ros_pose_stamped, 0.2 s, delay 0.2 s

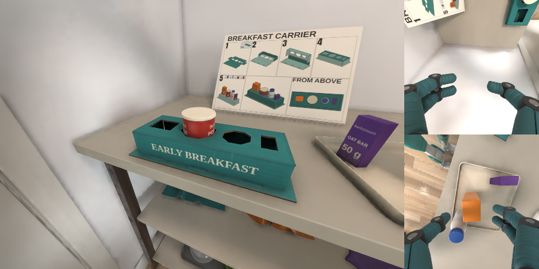R 416 -253 137, 2 2 -100, 91 41 3, 76, tips 0 -47 145, 12 46 147, -12 45 146. L 567 192 436, 21 53 -82, -98 12 -18, 49, tips 0 34 131, 12 -32 132, -12 -33 132. Base. Head 20 28. Camera 188 31 169, 83 30 -47, 34 -94 0
right_pose: {position: {x: 0.4158, y: -0.2533, z: 0.1373}, orientation: {x: 0.545, y: 0.838, z: 0.016, w: 0.002}}
right_gripper: {position: 0.0761}
right_thumb: {thumb_x: 0.0000, thumb_y: -0.0475, thumb_z: 0.1451}
right_index: {index_x: 0.0115, index_y: 0.0459, index_z: 0.1466}
right_middle: {middle_x: -0.0115, middle_y: 0.0455, middle_z: 0.1463}
left_pose: {position: {x: 0.5670, y: 0.1921, z: 0.4356}, orientation: {x: -0.651, y: 0.697, z: 0.129, w: 0.273}}
left_gripper: {position: 0.0495}
left_thumb: {thumb_x: 0.0000, thumb_y: 0.0339, thumb_z: 0.1308}
left_index: {index_x: 0.0115, index_y: -0.0325, index_z: 0.1321}
left_middle: {middle_x: -0.0115, middle_y: -0.0327, middle_z: 0.1321}
base: {forward: 0.0000, left: 0.0000, turn_left: 0.000}
head: {pan: 0.343, tilt: 0.491}

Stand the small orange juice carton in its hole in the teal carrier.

right_pose: {position: {x: 0.4179, y: -0.2539, z: 0.1293}, orientation: {x: 0.545, y: 0.838, z: 0.016, w: 0.002}}
right_gripper: {position: 0.0579}
right_thumb: {thumb_x: 0.0000, thumb_y: -0.0350, thumb_z: 0.1445}
right_index: {index_x: 0.0115, index_y: 0.0361, index_z: 0.1465}
right_middle: {middle_x: -0.0115, middle_y: 0.0355, middle_z: 0.1462}
left_pose: {position: {x: 0.5670, y: 0.1921, z: 0.4357}, orientation: {x: -0.651, y: 0.697, z: 0.129, w: 0.273}}
left_gripper: {position: 0.0500}
left_thumb: {thumb_x: 0.0000, thumb_y: 0.0342, thumb_z: 0.1313}
left_index: {index_x: 0.0115, index_y: -0.0328, index_z: 0.1322}
left_middle: {middle_x: -0.0115, middle_y: -0.0333, middle_z: 0.1323}
base: {forward: 0.0001, left: -0.0001, turn_left: 0.000}
head: {pan: 0.346, tilt: 0.491}
